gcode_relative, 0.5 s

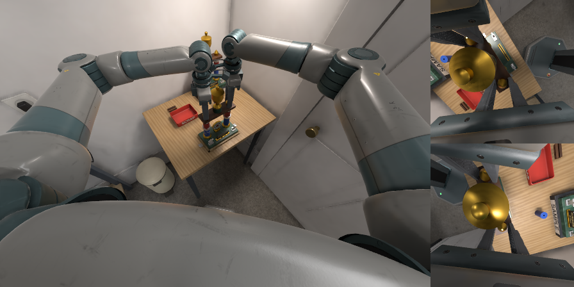R 665 40 219, 0 0 -100, 94 33 0, 34. L 570 137 219, 0 0 -100, -94 -33 0, 34. Base. Camera 124 13 728, 50 9 -86, 17 -99 0

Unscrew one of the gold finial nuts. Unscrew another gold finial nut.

T1 G91 G1 X-0.4 Y0.0 Z-0.3 A0.0 B0.0 C9.9 S0.0
T2 G91 G1 X0.7 Y-0.6 Z-0.1 A-0.1 B0.4 C10.1 S0.0
